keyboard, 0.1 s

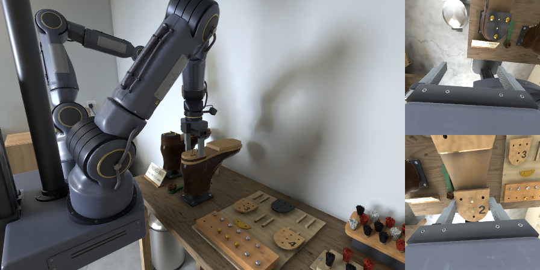R -33 273 763, 0 100 0, 62 0 -78, 70. L -270 133 978, 0 100 0, 63 0 -78, 110. Base. Camera 473, 0 27 96, 100 0 0

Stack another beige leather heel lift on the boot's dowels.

R> z11
